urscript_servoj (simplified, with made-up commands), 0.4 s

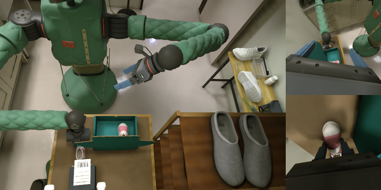R joints 95 31 -99 120 -114 83 -86, 696 2 45, 40 -2 -91, 4 100 0, 42. L joints 127 70 -91 122 -34 69 -68, 531 217 460, 0 -76 -65, -82 38 -43, 110. Torso joints 457. Base. Camera 910 151 1133, -40 18 -90, 13 98 14
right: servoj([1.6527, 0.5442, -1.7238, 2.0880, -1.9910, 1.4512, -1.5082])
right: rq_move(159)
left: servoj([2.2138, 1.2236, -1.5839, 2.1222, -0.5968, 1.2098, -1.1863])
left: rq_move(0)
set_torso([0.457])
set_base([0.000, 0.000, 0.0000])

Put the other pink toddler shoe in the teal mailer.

right: servoj([1.6898, 0.5495, -1.7062, 2.1447, -1.9505, 1.4840, -1.4707])
right: rq_move(180)
left: servoj([2.2129, 1.2248, -1.5845, 2.1242, -0.5978, 1.2086, -1.1868])
set_torso([0.458])
